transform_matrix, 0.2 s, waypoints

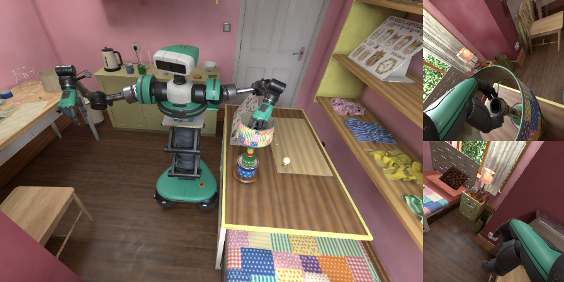R 417 -411 1149, 0 17 -99, 100 10 1, 39, tips 15 10 125, 15 83 126, 6 44 74, -10 40 66, -21 39 59. L 380 426 1122, -1 1 -100, -79 61 2, 41, tips 16 -19 124, 24 -74 125, 7 -75 125, -10 -43 56, -22 -42 51. Base. Camera 1189 236 1705, -77 -2 -64, -6 100 3
right matrix: -0.096 0.995 -0.002 0.417 0.981 0.095 0.166 -0.411 0.165 0.014 -0.986 1.149; gripper: 0.039; thumb: 0.015 0.010 0.125; index: 0.015 0.083 0.126; middle: 0.006 0.044 0.074; ring: -0.010 0.040 0.066; little: -0.021 0.039 0.059
left matrix: -0.609 -0.793 -0.013 0.380 -0.793 0.609 0.008 0.426 0.001 0.016 -1.000 1.122; gripper: 0.041; thumb: 0.016 -0.019 0.124; index: 0.024 -0.074 0.125; middle: 0.007 -0.075 0.125; ring: -0.010 -0.043 0.056; little: -0.022 -0.042 0.051
base: 0.000 0.000 0.000

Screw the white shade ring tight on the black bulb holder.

right matrix: -0.096 0.995 -0.001 0.416 0.981 0.095 0.166 -0.411 0.166 0.015 -0.986 1.149; index: 0.015 0.084 0.126
left matrix: -0.174 -0.985 -0.014 0.379 -0.985 0.174 0.010 0.426 -0.007 0.016 -1.000 1.121; gripper: 0.045; thumb: 0.017 -0.017 0.124; index: 0.023 -0.076 0.125; middle: 0.007 -0.077 0.125; ring: -0.009 -0.043 0.056
